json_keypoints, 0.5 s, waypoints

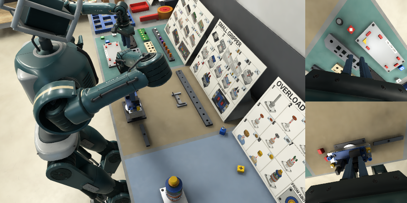R 290 19 110, 0 0 -100, 1 -100 0, 13. L 350 447 110, 0 0 -100, -53 85 0, 20. Base. Camera 201 -889 938, 14 71 -69, 96 -26 -7
{"right": {"points": [291.1, 19.2, 230.3, 290.3, 35.9, 110.3, 290.7, 2.6, 110.3]}, "left": {"points": [349.9, 447.1, 229.9, 339.6, 464.2, 110.0, 360.5, 430.4, 109.9]}, "base": [0.0, 0.0, 0.000]}

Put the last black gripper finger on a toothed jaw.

{"right": {"points": [290.7, 18.9, 229.8, 290.1, 43.3, 109.8, 290.7, -5.0, 109.7]}, "left": {"points": [349.6, 447.0, 229.2, 339.2, 464.1, 109.3, 360.1, 430.3, 109.2]}, "base": [0.0, 0.1, 0.000]}
